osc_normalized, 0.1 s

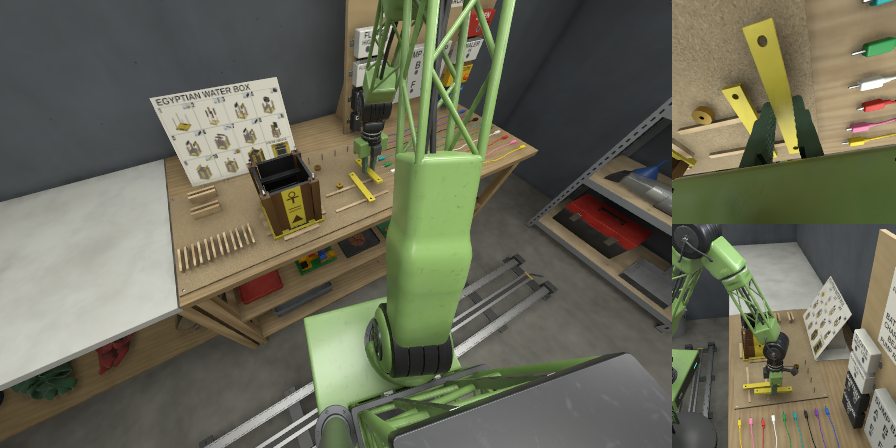R 627 -108 27, -8 -2 -100, 22 -97 0, 23. Camera 11 176 599, 57 -15 -81, -25 -97 0

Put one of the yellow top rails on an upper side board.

[-0.014, 0.040, 0.121, -0.002, -0.006, 0.000, 0.77]
